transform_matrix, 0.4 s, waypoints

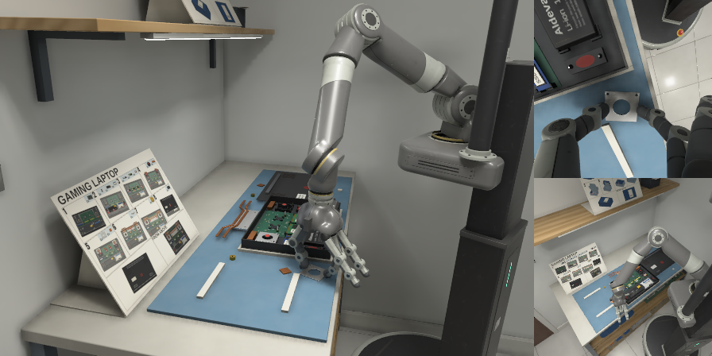R 173 511 32, 0 0 -100, -99 -13 0, 45, tips 0 -35 176, 30 123 159, 0 33 178, -30 125 157. Base. Camera -390 1315 593, 64 -70 -32, -73 -68 2
matrix: 0.130 -0.992 -0.001 0.173 -0.992 -0.130 0.004 0.511 -0.004 0.000 -1.000 0.032; gripper: 0.045; thumb: 0.000 -0.035 0.176; index: 0.030 0.123 0.159; middle: 0.000 0.033 0.178; ring: -0.030 0.125 0.157
base: 0.000 0.000 0.000

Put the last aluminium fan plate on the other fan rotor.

matrix: 0.130 -0.992 -0.001 0.174 -0.992 -0.130 0.004 0.511 -0.004 0.000 -1.000 0.031; gripper: 0.023; thumb: 0.000 -0.029 0.176; index: 0.030 0.125 0.157; middle: 0.000 0.026 0.178; ring: -0.030 0.124 0.156
